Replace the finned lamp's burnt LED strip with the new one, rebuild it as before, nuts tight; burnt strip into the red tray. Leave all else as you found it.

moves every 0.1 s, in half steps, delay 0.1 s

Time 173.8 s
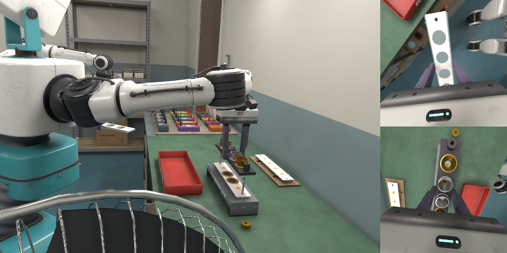C515 R539589478500600500402500481051e518521406 L412585537500600500456500410055e337511537

R540494455
R551502442
R560504433
R564510428
R562518429
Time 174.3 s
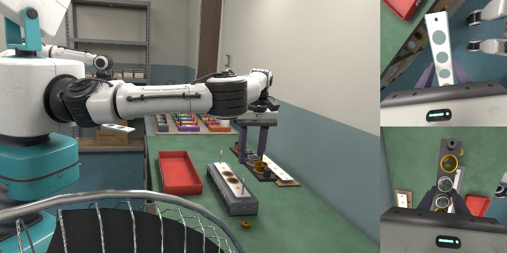C515 R552588463499600500402500481051e518524398 L412585537500600500456500410055e337511537

R562532429
R561544432
R558552434
R555554437499502498500
R547562446
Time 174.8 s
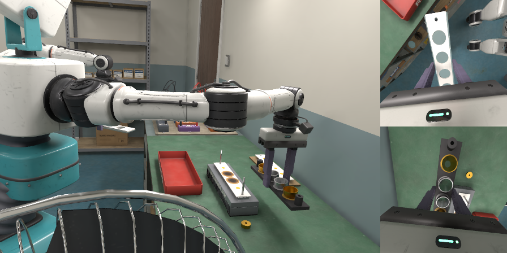C515 R569599445499600500402499481051e517529391 L412585537500600500456500410055e337511537

R537570458
R526570473e502506512
R515564485e503506514
R507552492
R501538497
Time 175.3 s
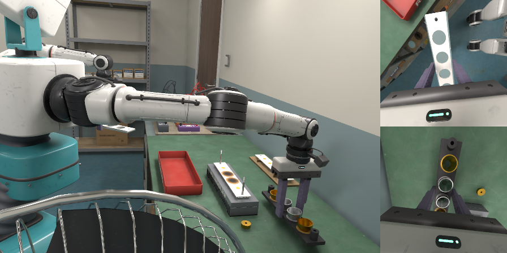C515 R576618436500600500402500482051e517532393 L412586537500600500456500410055e337511537

R498524501
R500514500500500500526
R500506500
hold
hold
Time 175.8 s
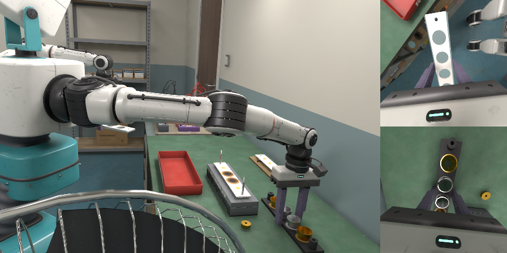C515 R576622436500600500402500482051e518533395 L412585537500600500456500410055e337511537

hold
hold
hold
hold
R500488500
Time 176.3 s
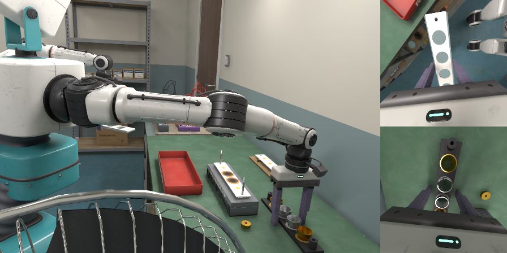C515 R576623436500600500402500482077e518533394 L412585537500600500456500410055e337511537

R500474500
R501448502
R497426504
R487414514
R475412526
